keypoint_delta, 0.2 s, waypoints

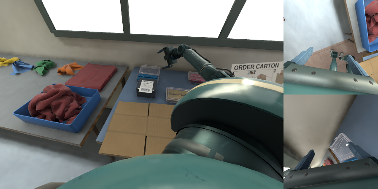R 156 345 762, -46 59 66, 34 81 -48, 110. L -501 230 50, 0 100 0, 73 0 68, 110. Base. Head -43 43. Camera 466, 0 68 73, 100 0 0

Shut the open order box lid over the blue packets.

R498525505500499500500500501 L500500500 B500500500
